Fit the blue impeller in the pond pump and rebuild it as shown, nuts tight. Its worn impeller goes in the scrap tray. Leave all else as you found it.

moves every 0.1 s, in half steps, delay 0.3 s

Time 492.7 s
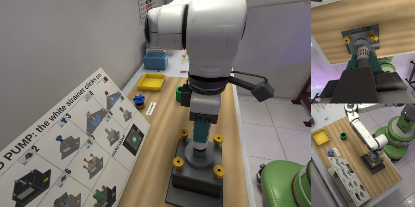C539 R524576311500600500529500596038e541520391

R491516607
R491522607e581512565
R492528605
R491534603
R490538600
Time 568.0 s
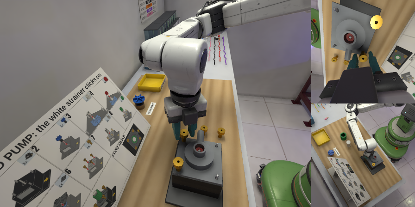C539 R517593323500600500402500482033e551535398

hold
hold
hold
hold
R500500500500474500500e499500497
R500500500500430500500
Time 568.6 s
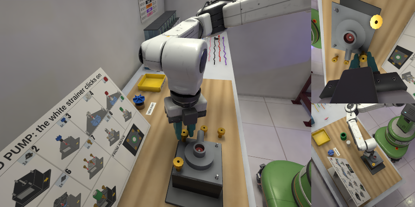C539 R517593323500600500402500482025e551535398

R500500500500398500500
R500500500500386500500
R500500500500386500500
R500500500500386500500
R500500500500384500500
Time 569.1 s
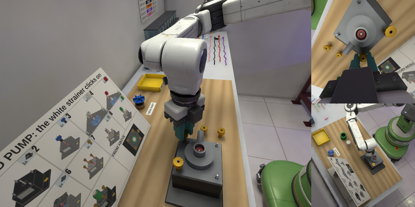C539 R517593323500600500431500427025e550530398

R500500500500384500500
R500500500500386500500e496482501
R500500500500386500500
R500500500500384500500
R500500500500384500500
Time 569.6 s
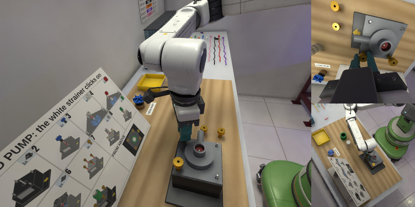C539 R517593323500600500518500402025e548524398

R500500500500386500500
R500500500500386500500
R500500500500384500500
R500500500500384500500e498490499
R500500500500386500500
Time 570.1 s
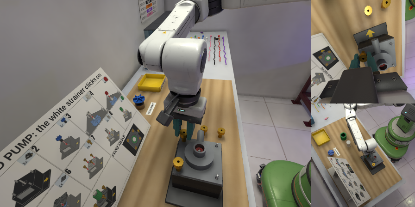C539 R517593323500600500597500476025e546517398

R500500500500386500500
R500500500500384500500
R500500500500384500500
R500500500500386500500
R500500500500386500500e498490499
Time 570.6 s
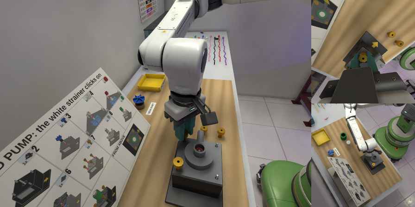C539 R517593323500600500570500572025e545513397

R500500500500384500500
R500500500501384498500
R500500500501410498500
R500500500500454500500
hold
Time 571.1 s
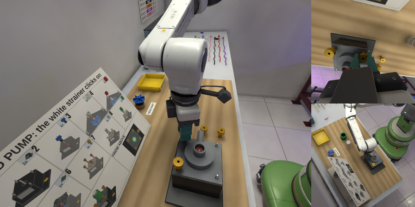C539 R517593323500600500483500599025e544510397

hold
hold
R500500500500502500510
R500500500500502500508
R500500500500500500500
hold
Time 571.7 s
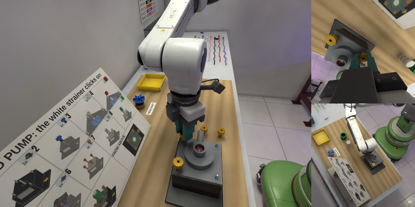C539 R517593323500600500454500589025e544509396

hold
hold
R500498500500526500500
R500498500500570500500
R500500500500602500500e503514503
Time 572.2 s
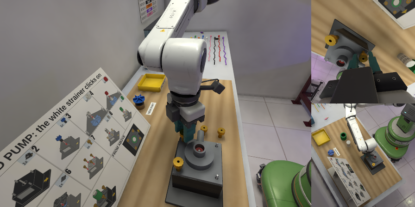C539 R517593323500600500454500589033e544509396

R500500500500612500500
R500498500500614500500
R500498500500614500500e505518504
R502500501500616500500
R500500500502616501500
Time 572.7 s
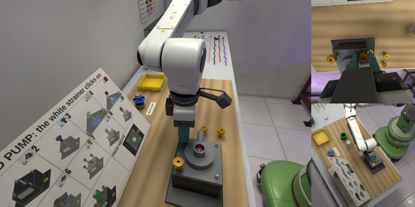C539 R516593323500600500536500593033e545511397

R501500498502614501500
R501500498500614500500
R502500501499614502500
R500500500499616502500e507522505
R500498500500616500500
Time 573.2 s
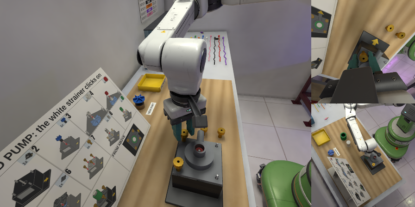C539 R517593323500600500599499516033e545515397

R500498500500614500500
R500500500500614500500
R500500500500614500500
R500500500500616500500e506526500
R502500501500616500500
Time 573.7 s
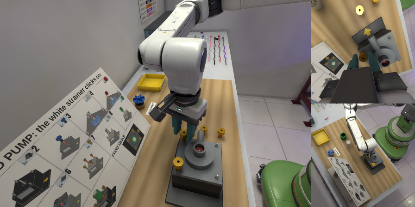C539 R517593323500600500564500423033e547520398

R500500500500614500500
R500500500502614501500
R500498500500614500500
R500498500500614500500e509532499
R500500500500616500500
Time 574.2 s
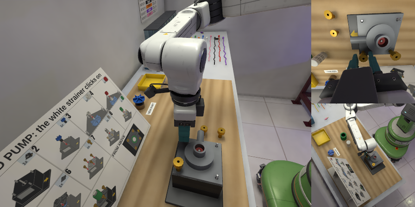C539 R516593323500600500465500406033e549526398

R501500498500616500500
R502500501500590500500
R500498500500544500500
R500500500
hold
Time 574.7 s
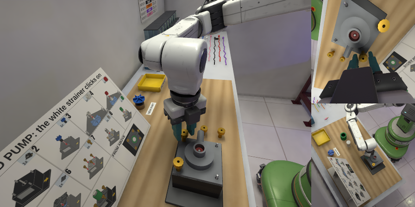C539 R516593323500600500404500471033e550533398

R500500500500500500479
hold
hold
hold
hold
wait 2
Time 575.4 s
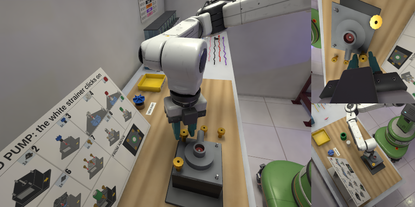C539 R516593323500600500402500482028e551534398

hold
R500498500500476500500
R500498500500432500500
R500498500500398500500
R500498500500386500500
R500498500500384500500
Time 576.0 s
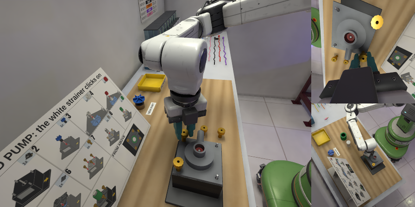C539 R517593323500600500403500476024e551534398

R500498500500386500500
R500498500500386500500e494478500
R500498500499384502500
R500498500499384502500
R500498500500386500500
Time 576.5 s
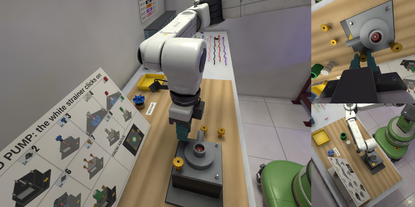C539 R517593323501600500466500406024e548526398

R500498500500386500500
R500498500500384500500
R500498500500384500500
R500498500500386500500e496484499
R500498500500386500500
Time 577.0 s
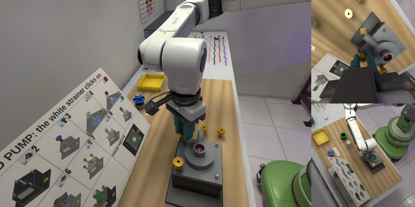C539 R517593323500600500572500431024e546518398

R500498500500384500500
R500498500500384500500
R500498500500386500500
R500498500500386500500e498490499
R500498500500384500500
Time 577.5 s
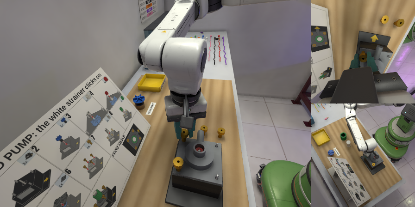C539 R517593323500600500596500528024e545514397

R500498500500384500500
R500498500500386500500
R500498500500386500500
R500498500500386500500
R500498500500410500500
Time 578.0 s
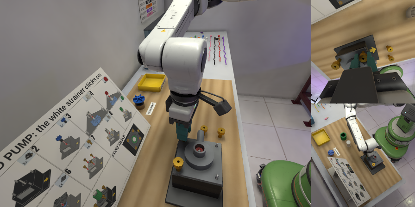C539 R517593323500600500525500597024e544510397

R500498500500454500500
R500498500500486500500
hold
hold
R500498500500500500510
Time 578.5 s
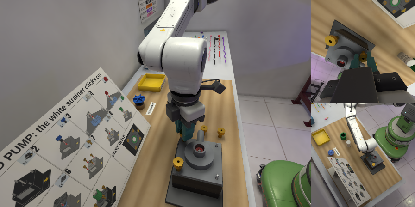C539 R517593323500600500455500589024e544508396

R500498500500500500509
hold
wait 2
R500500500
R500500500500508500500
R500500500500546500500
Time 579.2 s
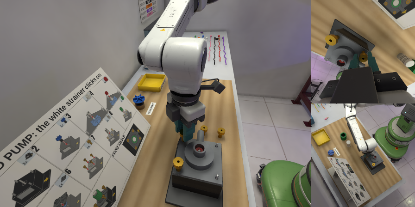C539 R517593323500600500454500589033e544508396

R500500500500588500500e503514503
R500500500500610500500
R502500501500616500500
R502498501500616500500
R500500500500614500500e503514503
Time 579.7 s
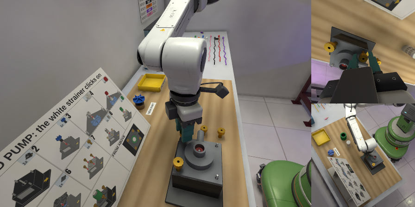C539 R516593323500600500495500600033e544510397

R500500500500614500500
R500500500500616500500
R501498498500616500500e505518504
R501500498500614500500
R502500501502614501500
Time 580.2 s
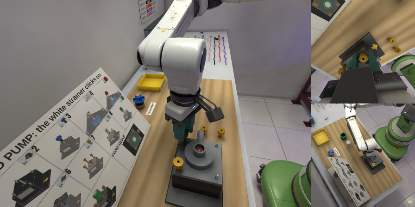C539 R517593323500600500584500555033e545513397

R500500500502614501500
R500498500500614500500e507522505
R500498500500616500500
R500500500500616500500
R500500500501614503500
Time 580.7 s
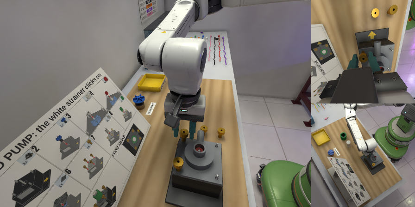C539 R517593323500600500594500465033e546517398

R502500501502614501500
R502498501500614500500e508530501
R500498500500616500500
R500500500500616500500
R501500498500614500500
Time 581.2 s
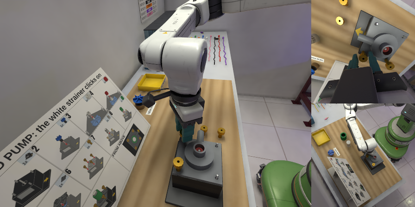C539 R517593323500600500506500400033e548524398

R500500500500614500500
R500500500500614500500
R500500500502608501500
R500500500502568501500
R500498500500526500500
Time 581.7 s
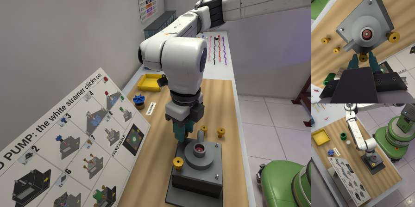C539 R517593323500600500417500444033e550531398

hold
R502500501500500500478
hold
hold
hold
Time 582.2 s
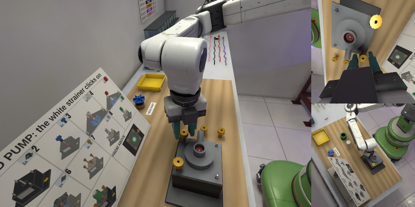C539 R517593323500600500402500482033e550533398

hold
hold
R500498500500492500500
R500498500500454500500
R500498500500412500500
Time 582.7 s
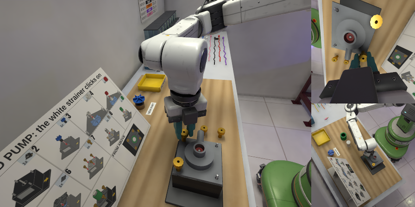C539 R517593323500600500402500482024e550533398

R501498498500390500500e493476502
R500498500500386500500
R500498500500386500500
R500498500500386500500
R500498500500384500500
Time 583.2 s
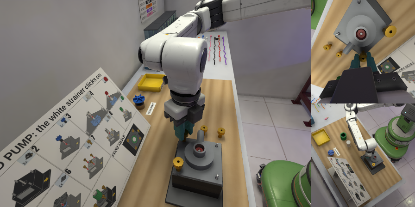C539 R517593323500600500424500435023e549529398

R500498500500384500500
R500498500500384500500
R502498501500386500500e495486496
R502498501500386500500
R500496500500386500500
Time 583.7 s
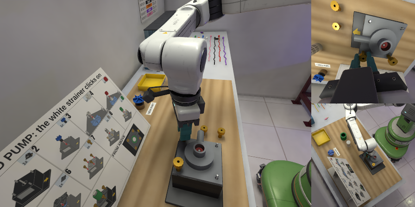C539 R517593323500600500518500402023e547522398

R500496500500384500500
R500494500500384500500
R499494502500386500500
R499492502500386500500
R499492502500384500500
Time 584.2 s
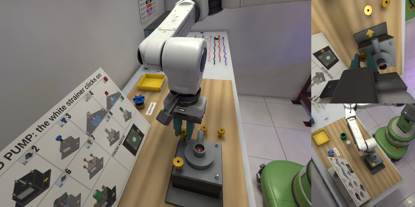C539 R517593323500600500594500466023e546517398

R500492500500384500500
R500492500500386500500e497488497
R500492500500394500500e498488499
R499492502500432500500e500494500
R500498500500472500500e500498500
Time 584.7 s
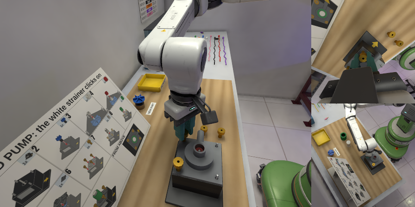C539 R517593323500600500577500564023e545512397

R500500500
hold
hold
R500486500
R501474503502506501500
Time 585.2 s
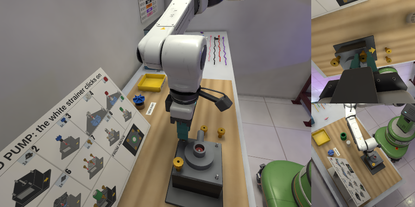C539 R517592323500600500535500594023e545511397

R503472514502528501500
R509484529500554500500
R513498547500582500500
R517512559500604500500
R518526562500612500500
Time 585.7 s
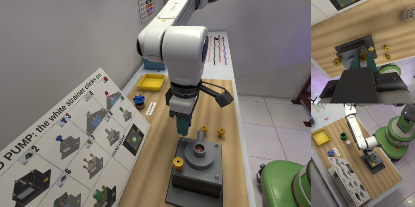C539 R517588325500600501547500588023e546508398

R517534559500614500500e551532546
R515540554500614500500
R513544552500614500500
R514552545502614501500
R512556538502614501500
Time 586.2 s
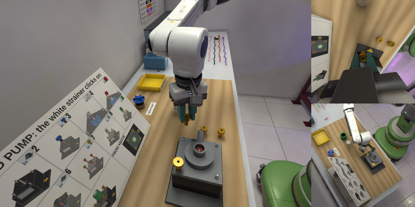C539 R521593339500600500599500513023e557512409

R508562526500612500500e536566511
R505562517499604502500e531570503
R502552507502566501500
R501538503502524501500
R500524500
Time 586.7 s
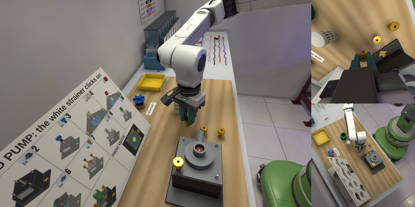C539 R524610350500600500555499417023e569529415

R500516500
R500506500500500500500
hold
hold
R501500498500500500516
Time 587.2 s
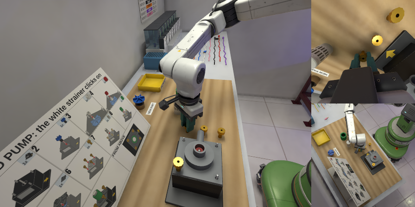C539 R524616350500600500546500411023e570533414

hold
hold
hold
hold
hold
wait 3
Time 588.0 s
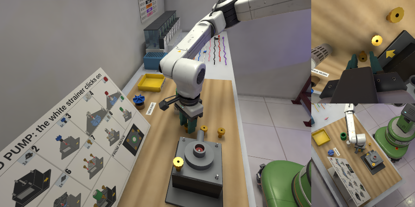C539 R524616350500600500546500411039e570533414

hold
R500482500
R500460500500506500500
R497430490500534500500
R494410476500564500500
R487406453500582500500
R481414434500586500500
R477428417500588500500
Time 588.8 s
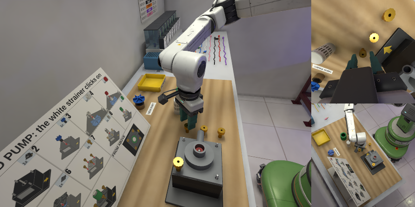C539 R524606348500600500531500405039e568528415

R474440408500588500500
R472454401500588500500e423506426
R471464396500588500500e424510415
R471476392500588500500e429512409
R470486394500586500500e436512405
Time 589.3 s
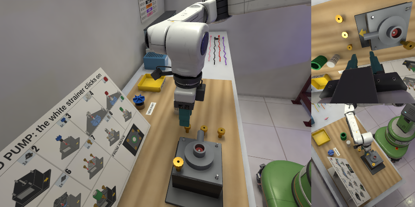C539 R518586329500600500454500411039e551527401

R475504410500576500500
R481516434500560500500
R490522462499536502500
R497518486
R500510500
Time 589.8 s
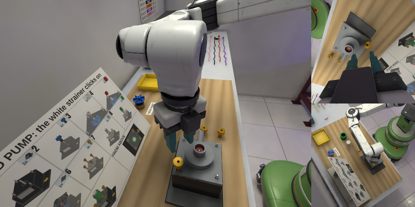C539 R511583303501600501406501465039e537530380

hold
hold
hold
hold
hold
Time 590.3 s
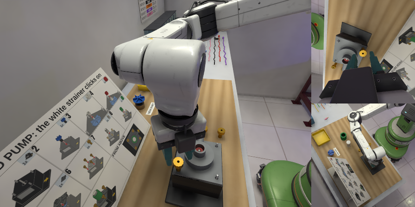C539 R510586300500600500403500475039e536532378

hold
R500514500
R500528500
R502536501
R503532499
R500520500
R500506500
hold
